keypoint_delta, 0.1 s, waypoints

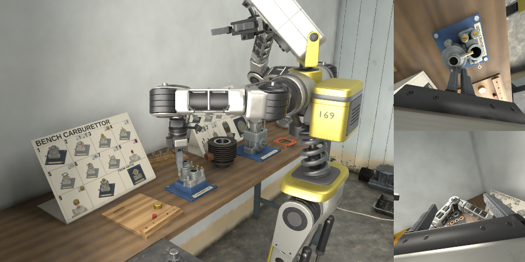R 97 61 1216, -80 7 -60, -59 15 80, 110. L -77 552 1217, 1 100 0, 24 0 -97, 8. Base. Camera 1482, -1 33 95, 100 2 0

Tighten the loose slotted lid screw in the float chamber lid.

R499500500 L500497500509501493488501507 B500500500
